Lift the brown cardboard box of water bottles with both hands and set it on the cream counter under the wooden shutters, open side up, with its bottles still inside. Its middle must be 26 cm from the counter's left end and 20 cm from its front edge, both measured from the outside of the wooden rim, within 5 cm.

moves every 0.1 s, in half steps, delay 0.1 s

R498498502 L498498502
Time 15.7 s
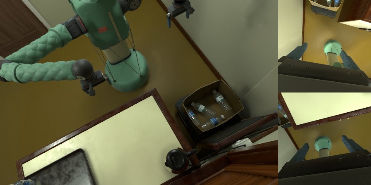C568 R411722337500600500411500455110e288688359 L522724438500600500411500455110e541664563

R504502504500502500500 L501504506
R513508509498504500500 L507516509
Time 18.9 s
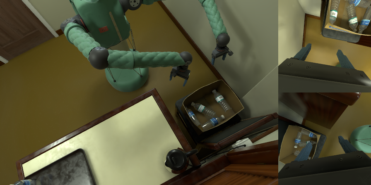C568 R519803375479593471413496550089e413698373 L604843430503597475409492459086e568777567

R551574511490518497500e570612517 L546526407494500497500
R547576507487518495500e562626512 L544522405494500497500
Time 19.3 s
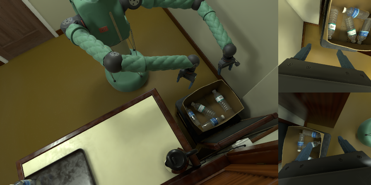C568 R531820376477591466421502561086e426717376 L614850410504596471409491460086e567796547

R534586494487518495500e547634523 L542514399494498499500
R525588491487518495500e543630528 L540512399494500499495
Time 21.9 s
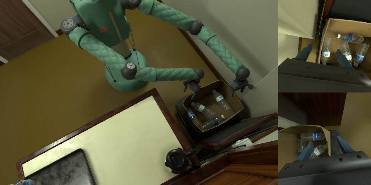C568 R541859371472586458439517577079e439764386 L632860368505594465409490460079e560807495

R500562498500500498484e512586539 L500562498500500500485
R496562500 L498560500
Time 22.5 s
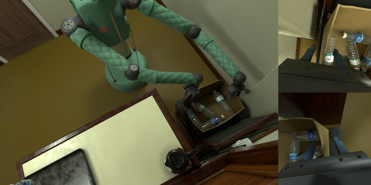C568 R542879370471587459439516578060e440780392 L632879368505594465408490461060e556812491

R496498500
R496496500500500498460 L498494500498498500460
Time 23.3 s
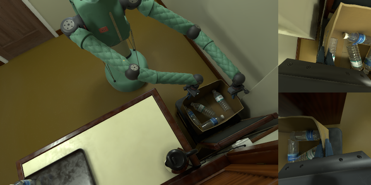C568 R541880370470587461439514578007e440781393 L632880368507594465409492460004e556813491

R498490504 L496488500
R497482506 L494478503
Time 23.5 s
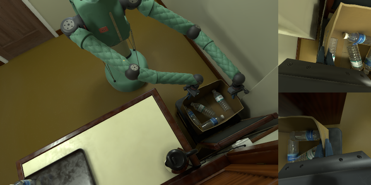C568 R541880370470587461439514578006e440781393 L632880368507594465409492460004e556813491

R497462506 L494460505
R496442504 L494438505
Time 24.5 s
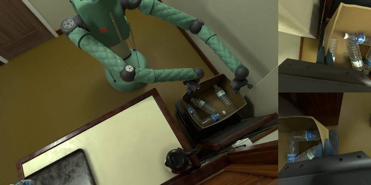C568 R540857373470588463439513578007e436766383 L631858370507594467409493460004e561806498

hold
hold
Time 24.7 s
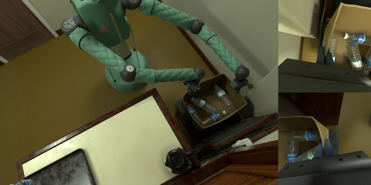C568 R541858373470588463439512578007e436765383 L631859370507594468409493460004e562806498

R496480500 L492476503
R494472503 L492468503
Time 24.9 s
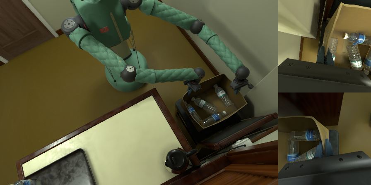C568 R541858373470588463439512578007e436765383 L631858370507594468409493460004e562806498

R494458505 L492454505
R497448506 L492444505
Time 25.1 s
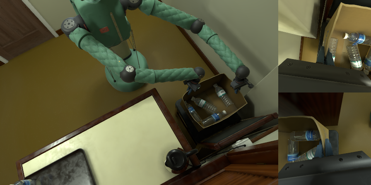C568 R540855373470588463439512578007e435764382 L631856370507594468409493460004e562805499

R497434506e513490511 L493430507
R495418507e509478505 L491416509
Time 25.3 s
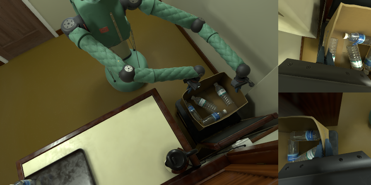C568 R540850374470588463439512578007e435761381 L631850371507594468409493460004e563804500

R495402509e506460503 L491400511
R493394511 L489390511
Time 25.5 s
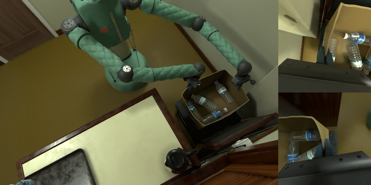C568 R539841375470588463439512578007e433757379 L630842372507595468409493460004e564801501

R493386513 L489382513
R491382511 L489378513
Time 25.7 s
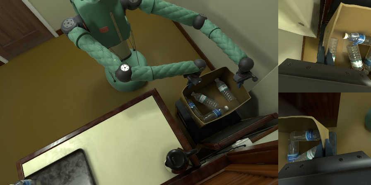C568 R538830376470588463439512578007e432751377 L629831373507595468409493460004e566798503

R491382513 L487380513e509472491
R491384511 L489382513e509470489
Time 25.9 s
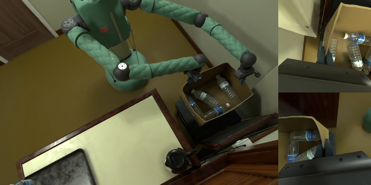C568 R538819377470588463439512578007e431744376 L629819375507594468409494460004e568794504

R493382513489498495500 L491380513e508466485
R493382511 L489380511e506468483
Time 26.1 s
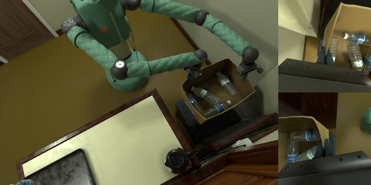C568 R537807379470588463439512578007e429738375 L628808376507595468409493460004e569790504

R489382509e504430518 L485380512e504470481
R485384506e500416520 L481382508e504472477
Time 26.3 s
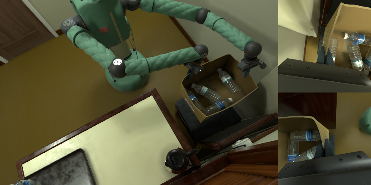C568 R536798380470588463439512578007e428731375 L627799377507595468409493460004e571785504

R476382503e494402523 L474382505e503472474
R470386499e488404521 L466384500490500505500e501474472
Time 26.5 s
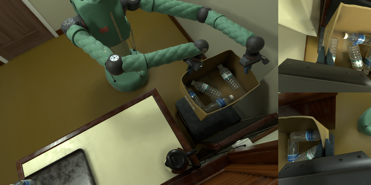C568 R534784381470588463439512578007e426721375 L625785379507595469409494460004e572781503

R459386492e477412512 L455386495e499474468
R446394486e467408512 L444392486e496478464
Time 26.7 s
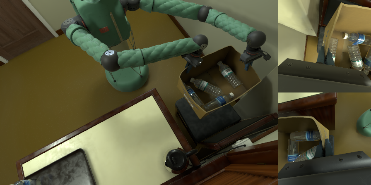C568 R531773381470588463439512578007e423710376 L622773379507595468409494459004e572777501

R435402477e456410507 L431402477e493484456
R426414470e448410507 L424414470e491490455
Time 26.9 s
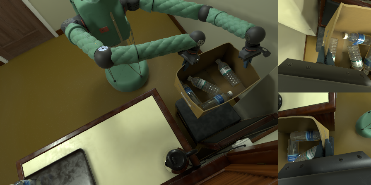C568 R525763379470588463439512578007e418700376 L616763377508595469409494459004e572773499

R420428462e439426498 L416428463e489496453
R413438457e432448483 L411440459e492488461
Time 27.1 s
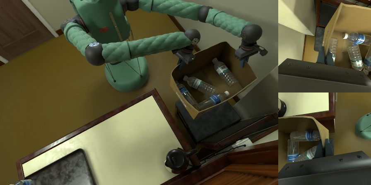C568 R517755376470588463439512578007e410690375 L608755374508595468409494459004e572771495

R411456453e429470471 L409456453e495484468
R406464452e424478466 L405466454e492488465
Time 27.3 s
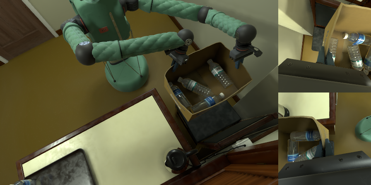C568 R507750371470587462438513578007e401683373 L598751369508594468409493459004e571769491

R404476450e422486464 L402476450e493486469
R402480448e418490464 L400480448e490490463
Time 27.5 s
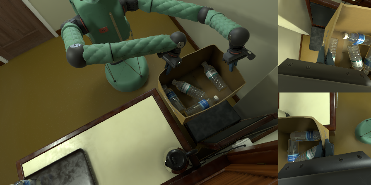C568 R497748366470587462438513578007e391680369 L588749364508594468409493459004e571766487

R404486450491498495500e420496468 L400486450e483506454
R404488448e418498470 L400488448e478516444
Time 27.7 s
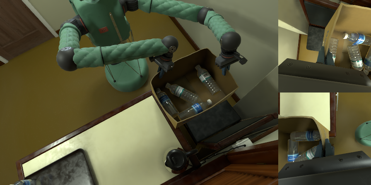C568 R487747360470588462438513578007e381679364 L578748358508594468409494459004e570763484

R402490446487500493500e416502471 L400492446e476514444
R404490448e417504475 L402490448e483492456
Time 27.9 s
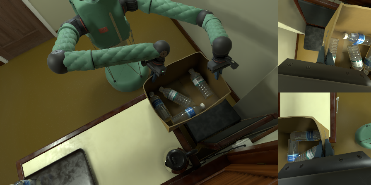C568 R476747354470587462438513577007e370678361 L567748353508594468409494459004e568763478

R406488450e417506479 L402490450e479488454
R404488450489498493500e413508479 L402488450e474498442
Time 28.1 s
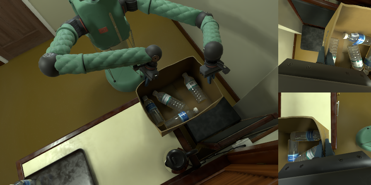C568 R469748350470587461438514577007e360678358 L560748348508594467409493459004e566762474

R402488448e412508483 L398490448e467510435
R402490448e412510485 L400492448e463512434
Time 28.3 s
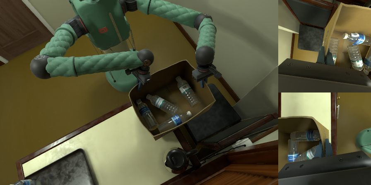C568 R456748343470587461438514577007e349678356 L547748341508594467409493459004e564760468

R406490450487498491500e414514489 L402492448e461512432
R406488450e415516491 L404492448e461510432
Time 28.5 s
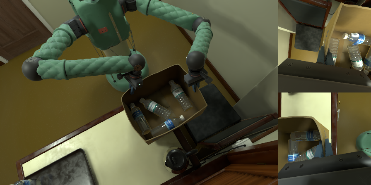C568 R445748337470587461438514577007e338679355 L536748336508594467409494459004e560760461

R406488450e413520493 L402492450e459508432
R406488452489498493500e415522497 L402490450e452506431
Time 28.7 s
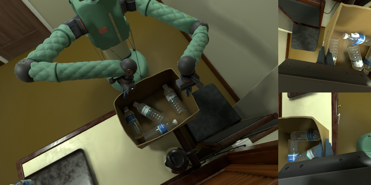C568 R435748332470587460438514577007e328680354 L526748330508594467409493459004e556759454

R406490450e415524499 L402490450e450508431
R406492450e416528501 L402492450e447508433
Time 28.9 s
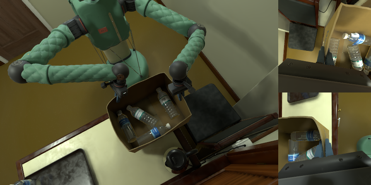C568 R425748326470587460438514577007e318682354 L516748324508594467409493459004e552759447

R410496449e422530502 L404498450e447510437
R415506453e428536502 L411508453e448514441
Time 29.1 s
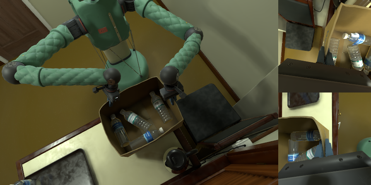C568 R414748320471587460438514577007e307684355 L505748319508594467409494459004e546758440

R432518461e443536498 L427522459e457524452
R453530471e463536494 L447534471e467532469
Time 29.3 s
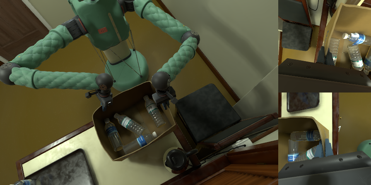C568 R405750315471587460438515577007e298687356 L496750313509594466409494459004e541758433

R480536484e487532489 L474540485e480538486
R499534494e505528485 L491538495e493538495
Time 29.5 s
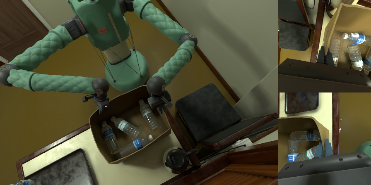C568 R400756312470587460438514577007e293690355 L491755310508594467409494459004e537760430

R506522501494498497500e517520486 L500526502496500504500e496528500
R505512506496498498500e521514488 L498514504496500502500e496520496
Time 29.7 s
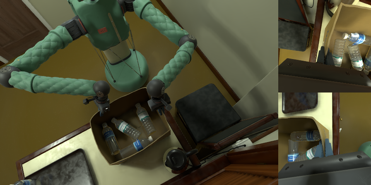C568 R400760311470587460438514577007e293692355 L491760309508594466409493459004e537763430

R503504506498498498500e521512488 L498504504e493514493
Re517514488 L496498502500502500500e491508491
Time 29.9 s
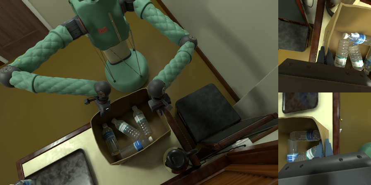C568 R400761311469586460438514577006e293693354 L491762310508594466409492459004e537764431

Le489506489
L496498500
